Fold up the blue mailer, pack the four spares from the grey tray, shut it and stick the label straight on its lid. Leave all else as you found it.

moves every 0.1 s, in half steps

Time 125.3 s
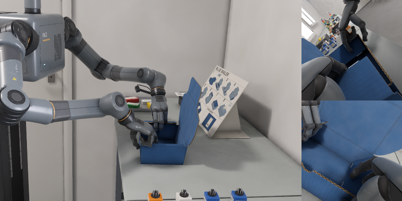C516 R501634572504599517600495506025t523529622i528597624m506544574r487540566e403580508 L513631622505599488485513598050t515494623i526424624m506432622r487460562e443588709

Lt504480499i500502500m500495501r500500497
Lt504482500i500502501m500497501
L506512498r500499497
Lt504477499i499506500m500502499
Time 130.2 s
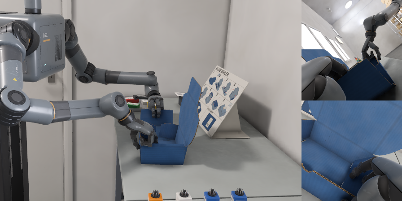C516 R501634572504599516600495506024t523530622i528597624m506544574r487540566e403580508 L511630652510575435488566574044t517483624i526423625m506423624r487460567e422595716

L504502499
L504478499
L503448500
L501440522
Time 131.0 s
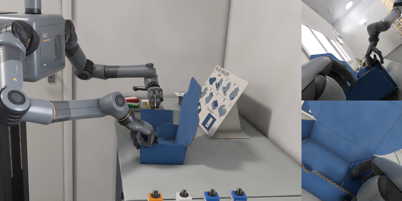C516 R501634572504599516600495506024t523530622i528597624m506544574r487540566e403580508 L510622664511575435488566574044t517483624i526423625m506423624r487460567e420592721

L504556512
L504536499
L503516498
hold
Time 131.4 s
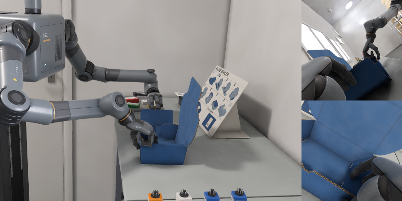C516 R501634572504599516600495506024t523530622i528597624m506544573r487540566e403580508 L511630665511575434488566574044t517483624i526423625m506423624r487460567e421593719

hold
L508506467
L509508431e509508486
L511504414
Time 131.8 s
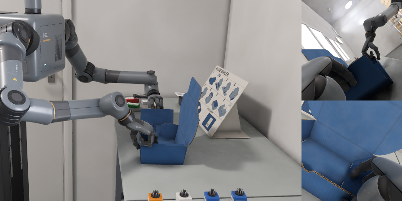C516 R501634572504599516600495506024t523530622i528597624m506544574r487540566e403580508 L511630655510575435488566574044t517483624i526423625m506423624r487460567e422594717

L511498414
L508496417497500500500
L508494420
L507496422501500502500
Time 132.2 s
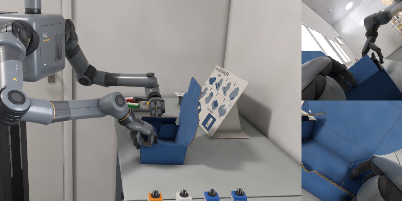C516 R501634572504599516600495506024t523530622i528597624m506544574r487540566e403580508 L512629639510574433488567573044t517483624i526422625m506423624r487460567e424597711

L508498427506500501500
L511498437514500502500
L509502448528498504500
L508506464543498508500m500500501
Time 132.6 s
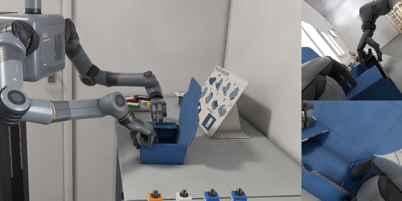C516 R501634572504599516600495506024t523530622i528597624m506544574r487540566e403580508 L513628625508584446487554583045t517484624i526423625m506423624r487460567e429596709

L506512478554500510500
L506516481557500510500
L507518482554500510500
L507514490535500507500t500498500
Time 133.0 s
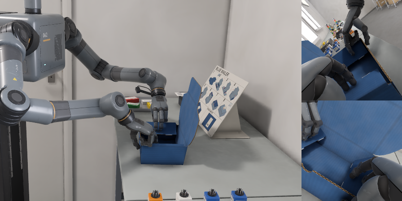C516 R501634572504599516600495506024t523530622i528597624m506544574r487540566e403580508 L513631622503599483485517597048t517487624i526423625m506423625r487460567e441589710

Lt501496500
hold
L506506501500500500500t501495500
L504506499t500495500
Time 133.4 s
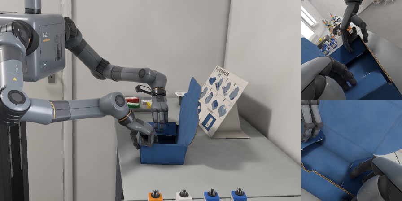C516 R501634572504599516600495506024t523530622i528597624m506544574r487540566e403580508 L513631622503599486484514598047t517486624i526423625m506422625r487460567e443588709

Lt500494500
hold
L504506502500500500500t500497500i500503500
L503514508506502488500t500499500i499506500
L501522514510502473500
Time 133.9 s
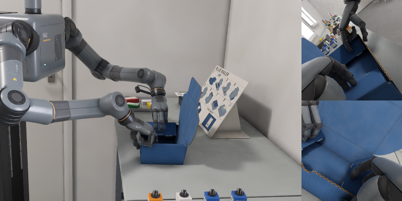C516 R501634572504599517600495506024t523530622i528597624m506544574r487540566e403580508 L513632623507599488485513598045t517485624i526425625m506422625r487460567e442588710

L502524516509500466500t501493499i500503499m500504499
L505524514508500464500t501492499i500502499r500500498
L507526512507498465500t500493499i500504499m500504499
L508526511506496468500t500495500i500505500r500500498
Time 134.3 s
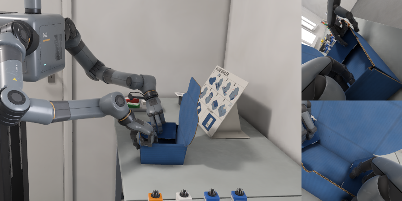C516 R501634572504599516600496506024t523530622i528597624m506544574r487540566e403580508 L514635625530595493488511599037t518479623i526426624m506426624r487460566e434591714

L507520510505498479500m500502500
Lt500499500
Lr500499499
hold
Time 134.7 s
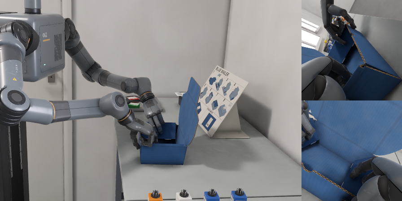C516 R501634572503599517600496506024t523530622i528597624m506544574r487541566e403580509 L514636625542591494488512599033t517476623i526426625m506428624r487460564e431593714

hold
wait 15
L509516508
L509522508
L509526508
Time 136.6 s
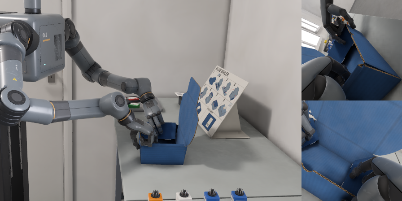C516 R501634572503599517600496506024t523530622i528597624m506544574r487541566e403580509 L514637625542591494488512599033t517476623i526426625m506428624r487459563e431593714

L507530510
L507532510
L506536511
Rt500499500 L506540511
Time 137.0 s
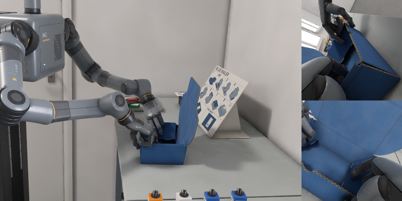C516 R501633572503599517600496506024t523530622i528597624m506544574r487541566e403580509 L515638625543590493489513599033t517477623i526427625m506428624r487458561e431593713

L504542512r500501502
L504542512504498505500
L502542513
L508506501500500500500
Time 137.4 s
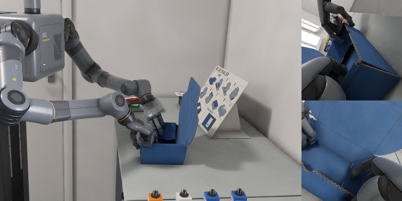C516 R501633572503599517600496506025t523529622i528597624m506544574r487541566e403580509 L515638625544590494489512599034t517478623i526427625m506428624r487458560e431593713

hold
hold
Rt500501500 Lt500492499i500506499m500503500
Lm500503499
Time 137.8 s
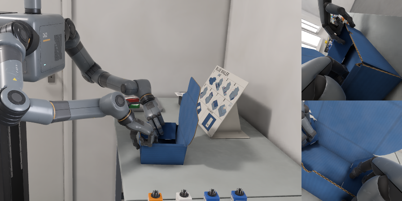C516 R501634572504599516600495506025t523529622i528597624m506544574r487540566e403580508 L515638624544590493489513599034t517479623i526427625m506429624r487459562e431593713

Lt500492498m500503499
L505510506504498505500t500497500i500503500m500500499r500500501
L504512509505498506500t500501500i500499500m500498500r500500501
Rt500501499 L506512511508498507500t500502500i500499500m500497501r500501500
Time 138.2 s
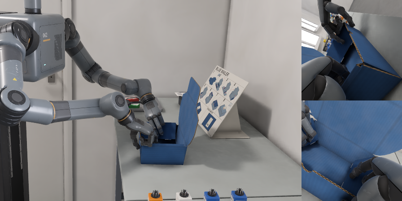C516 R501634572504599517600495506025t523530623i528597624m506544574r487540566e403580508 L515638625543590495488511599034t517479624i526426625m506429623r487459562e431593713

L504512512508498507500t500502500i500499500m500497501r500501500
Rt500500499 Lr500501500
L504514509r500499500
Rt500500501
Rt500500501 Lr500500501
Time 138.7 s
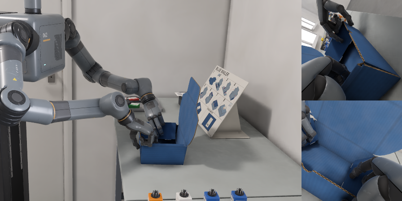C516 R501634572504599516600495506025t523529622i528597624m506544574r487540566e403580509 L515638625541591498488508599039t517480623i526424625m506426624r487459562e432593713

Li500502500
Li500503500
Lt500499500r500501505
Lt500495500i500502499
hold
L506516508502500503500t500496500i500501500
Lt500496500i500501500
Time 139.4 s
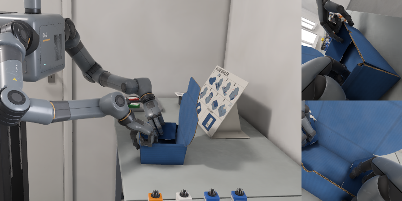C516 R501634572503599517600496506025t523529623i528597624m506544574r487540566e403580509 L515637625541591498488508599035t517475623i526422625m506426624r487460563e432593713

Li500501500
Lt500497500i500501500
L505522506t500495498i500504499m500503499r500500503
L505528506r500500501
L505532506t500495499i500505500m500504500
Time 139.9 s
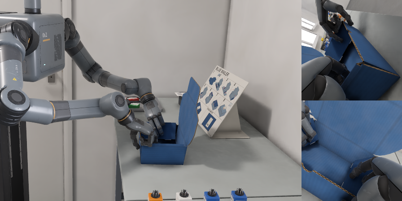C516 R501634572503599517600496506025t523529623i528597624m506544574r487541566e403580509 L515638625542591498488508599033t517474623i526424624m506427624r487459562e432593713

L503538508t500494499m500503500r500500501
L503540508t501492499i500504500m500503500
R498530504 L504542509t501491498i500504499m500503499r500501502
L503544510t501489498m500503499r500501502
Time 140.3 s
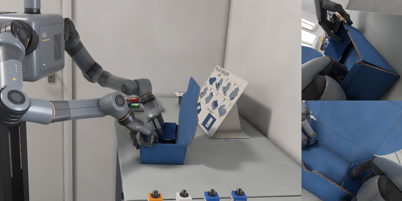C516 R501633572503599517600496506025t523529623i528597624m506544574r487541566e403580509 L515638625542591498488507599030t517474623i526426624m506429624r487458560e432593712

L503546510
L502546509t501487497i500504499m500504499
L500548510
Lt502485497i500504500r500502503
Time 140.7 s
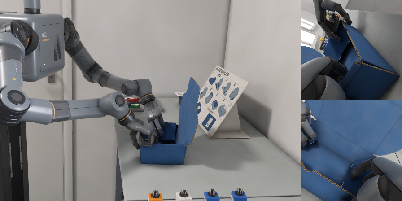C516 R501633572503599517600496506025t523529623i528597624m506544574r487541566e403580509 L515639625543590499488507599029t516474623i526428624m506430623r486457558e432593712

L500548510t502484496i500504500m500504499
hold
Lt502482495i500505499m500505499r500502502
L500550510t502481495i500506499
